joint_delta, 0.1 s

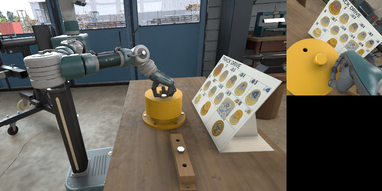R joints 66 92 -67 118 68 -59 39, 470 -380 132, -1 1 -100, 99 -11 -1, 8, tips 18 30 107, 18 63 108, 6 44 68, -10 40 61, -21 40 55. Torso joints 630. Base. Camera 305 -1056 453, 10 91 -40, 99 -13 -6

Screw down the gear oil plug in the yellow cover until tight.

R497441512536360313811492t503527482i506473481m500500497r500501497l500501498 B500500500
